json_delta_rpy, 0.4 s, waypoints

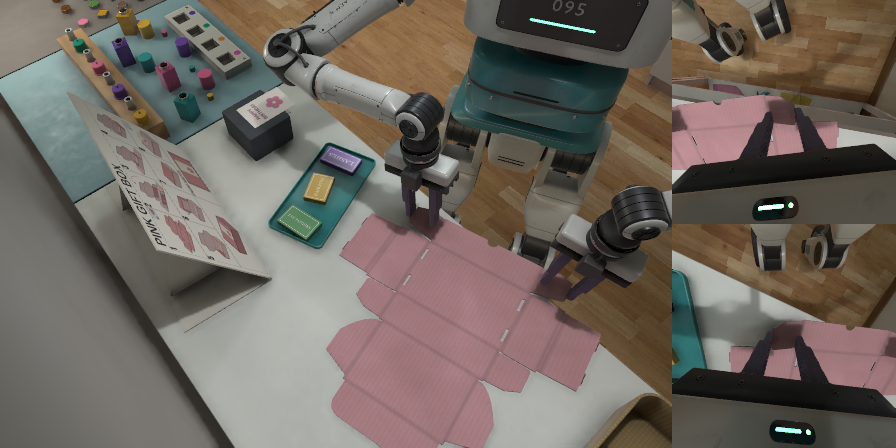R 335 -137 37, 2 12 -99, 20 97 12, 42. L 396 144 38, -3 -12 -99, 20 97 -12, 41. Base. Camera 932 -30 910, -49 -25 -84, -39 92 -5

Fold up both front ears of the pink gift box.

{"right": {"position": {"x": 5.3, "y": 22.3, "z": 25.9}, "rotation": {"roll": 5.0, "pitch": -1.5, "yaw": -0.2}, "grip": 0.31}, "left": {"position": {"x": -6.0, "y": -22.6, "z": 25.0}, "rotation": {"roll": -5.2, "pitch": 1.1, "yaw": -0.4}, "grip": 0.31}, "base": {"forward": -0.1, "left": 0.0, "turn_left": 0.0}}
